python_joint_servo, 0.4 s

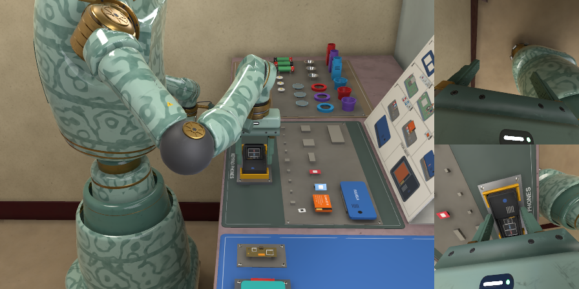R joints 64 50 -69 127 107 -119 21, 387 -203 831, -1 0 -100, -100 1 1, 59. L joints -31 12 4 113 37 -85 26, 169 309 570, -1 -1 -100, 1 -100 1, 110. Torso joints 266. Base. Camera 366 -1147 1433, -6 86 -51, 100 5 -4
right.servo_j([1.110, 0.880, -1.208, 2.210, 1.868, -2.077, 0.371])
right.gripper.move(0.059)
left.servo_j([-0.538, 0.210, 0.070, 1.966, 0.654, -1.490, 0.461])
left.gripper.move(0.110)
torso.move(0.266)
base.move(0.000, 0.000, 0.000)

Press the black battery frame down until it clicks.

right.servo_j([1.146, 0.876, -1.216, 2.219, 1.908, -2.095, 0.400])
